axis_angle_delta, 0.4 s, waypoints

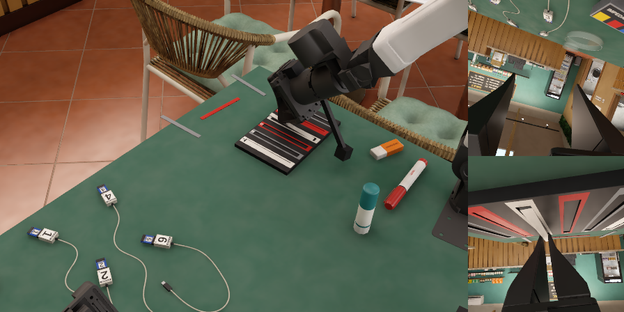R 420 -298 25, 74 -14 -66, 11 99 -9, 7. L 354 303 129, 89 -16 -43, 11 98 -14, 75. Camera 53 431 701, 40 -60 -69, -83 -55 0

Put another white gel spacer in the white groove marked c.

right position: -0.4 -0.1 -0.2; rotation: 0.97 -0.22 0.11 2.2; gripper: 0.6
left position: 0.0 0.0 0.0
